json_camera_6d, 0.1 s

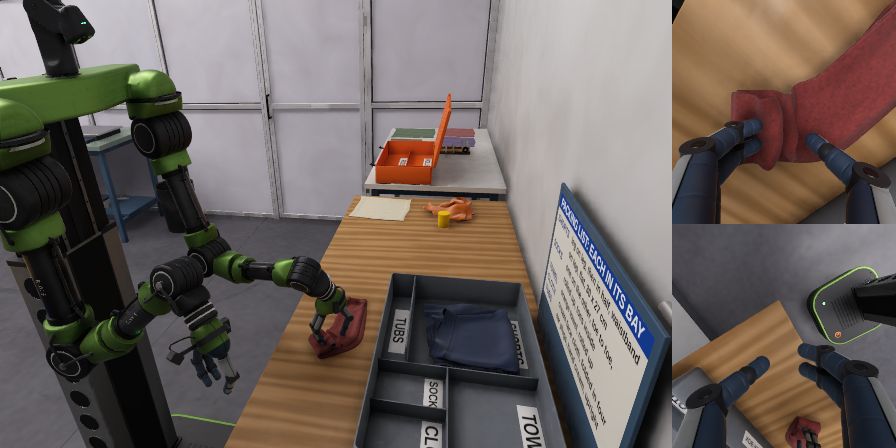R -238 322 888, 5 91 42, -79 -23 58, 30, tips 0 -24 145, 12 23 147, -12 23 146. L -10 319 1250, 4 91 42, 91 -21 36, 46, tips 0 32 146, 12 -31 147, -12 -31 147. Base. Camera 849, -5 -90 -42
{"right": {"position": [-0.238, 0.322, 0.888], "rotation": [-0.617, 0.360, -0.700, -0.785, -0.225, 0.576], "gripper": 0.030, "thumb": [0.000, -0.024, 0.145], "index": [0.012, 0.023, 0.147], "middle": [-0.012, 0.023, 0.146]}, "left": {"position": [-0.010, 0.319, 1.250], "rotation": [-0.413, -0.369, 0.833, 0.910, -0.208, 0.359], "gripper": 0.046, "thumb": [0.000, 0.032, 0.146], "index": [0.012, -0.031, 0.147], "middle": [-0.012, -0.031, 0.147]}, "base": [0.000, 0.000, 0.000]}

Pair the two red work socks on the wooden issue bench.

{"right": {"position": [-0.238, 0.322, 0.888], "rotation": [-0.617, 0.360, -0.700, -0.786, -0.226, 0.576], "gripper": 0.030, "thumb": [0.000, -0.024, 0.145], "index": [0.012, 0.024, 0.146], "middle": [-0.012, 0.024, 0.147]}, "left": {"position": [-0.008, 0.320, 1.251], "rotation": [-0.413, -0.368, 0.833, 0.910, -0.211, 0.358], "gripper": 0.046, "thumb": [0.000, 0.032, 0.146], "index": [0.012, -0.030, 0.147], "middle": [-0.012, -0.031, 0.147]}, "base": [0.000, 0.000, 0.000]}
